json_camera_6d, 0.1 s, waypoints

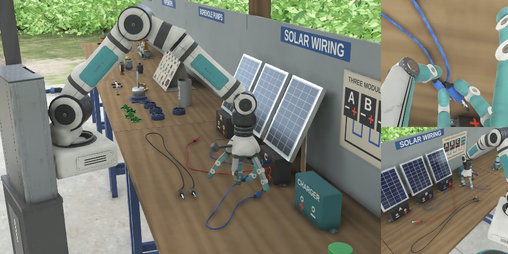R 165 168 1589, -1 97 25, 53 -21 82, 28, tips 0 -20 144, 98 -32 140, 14 18 146, -14 18 146, -98 -32 140. Base. Camera 719, -3 -95 -31
{"arm": {"position": [0.165, 0.168, 1.589], "rotation": [-0.845, -0.139, 0.516, 0.534, -0.206, 0.820], "gripper": 0.028, "thumb": [0.000, -0.020, 0.144], "index": [0.098, -0.032, 0.140], "middle": [0.014, 0.018, 0.146], "ring": [-0.014, 0.018, 0.146], "little": [-0.098, -0.032, 0.140]}, "base": [0.000, 0.000, 0.000]}

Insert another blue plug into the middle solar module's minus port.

{"arm": {"position": [0.142, 0.151, 1.644], "rotation": [-0.782, -0.171, 0.599, 0.623, -0.199, 0.757], "gripper": 0.026, "thumb": [0.000, -0.020, 0.144], "index": [0.097, -0.032, 0.141], "middle": [0.012, 0.017, 0.145], "ring": [-0.013, 0.018, 0.145], "little": [-0.097, -0.031, 0.141]}, "base": [0.000, 0.000, 0.000]}
